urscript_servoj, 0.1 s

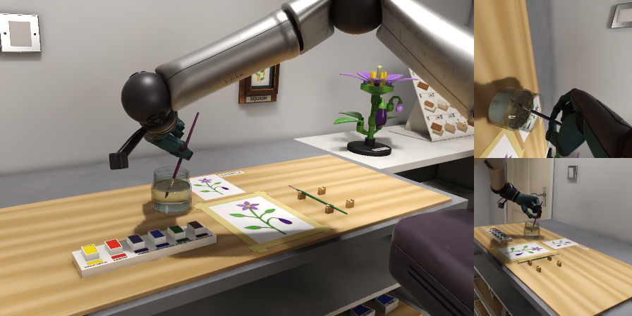R joints -30 63 51 77 72 -87 -124, 523 403 115, 40 -65 -65, 86 50 3, 0, tips 17 37 106, 19 53 109, 7 44 65, -10 42 58, -21 40 53. Torso joints 696. Base. Camera -306 469 359, 94 -20 -28, -19 -98 4
servoj([-0.5205, 1.0956, 0.8941, 1.3367, 1.2480, -1.5110, -2.1564])
rq_move(255)
set_thumb([0.017, 0.037, 0.106])
set_index([0.019, 0.053, 0.109])
set_middle([0.007, 0.044, 0.065])
set_ring([-0.010, 0.042, 0.058])
set_little([-0.021, 0.040, 0.053])
set_torso([0.696])
set_base([0.000, 0.000, 0.0000])

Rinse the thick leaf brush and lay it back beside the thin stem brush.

servoj([-0.5215, 1.0951, 0.8926, 1.3325, 1.2490, -1.5078, -2.1596])
rq_move(254)
set_thumb([0.018, 0.040, 0.105])
set_index([0.020, 0.049, 0.106])
set_middle([0.006, 0.044, 0.065])
set_ring([-0.011, 0.043, 0.057])
set_little([-0.020, 0.040, 0.054])
set_base([0.000, 0.000, 0.0001])
